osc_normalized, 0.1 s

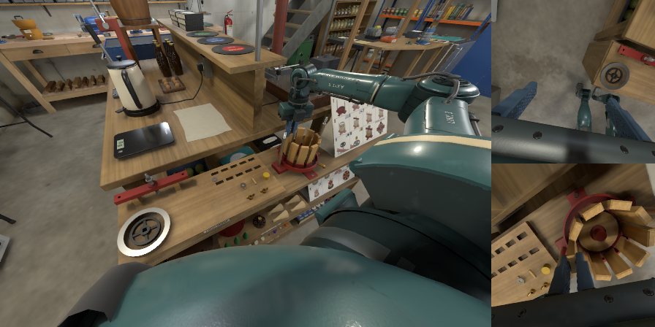R 431 -498 172, 0 0 -100, -41 -91 0, 11. L 482 332 409, 0 0 -100, 0 -100 0, 110. Base. Head -35 46. Camera 95 -46 556, 56 -40 -72, -58 -82 0

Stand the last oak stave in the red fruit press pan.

[0.003, 0.000, -0.013, 0.000, 0.000, 0.000, 1.00, 0.000, 0.000, 0.000, 0.000, 0.000, 0.000, -1.00, 0.000, 0.000, 0.000, 0.000, 0.000]
